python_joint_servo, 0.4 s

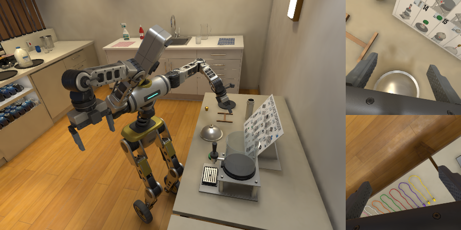R joints 142 -13 97 80 41 103 105, 345 -429 515, 0 0 -100, -10 100 0, 110. L joints 88 98 -93 131 -117 83 86, 333 443 198, 26 31 -92, 77 -64 0, 82. Torso joints 420. Base. Camera 933 -606 941, -62 56 -55, 71 70 -8
right.servo_j([2.471, -0.226, 1.699, 1.389, 0.717, 1.803, 1.835])
right.gripper.move(0.110)
left.servo_j([1.531, 1.711, -1.631, 2.288, -2.047, 1.451, 1.495])
left.gripper.move(0.082)
torso.move(0.420)
base.move(0.000, 0.000, 0.000)

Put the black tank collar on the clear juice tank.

right.servo_j([2.472, -0.226, 1.701, 1.390, 0.715, 1.801, 1.836])
left.servo_j([1.576, 1.898, -1.753, 2.125, -2.029, 1.358, 1.418])
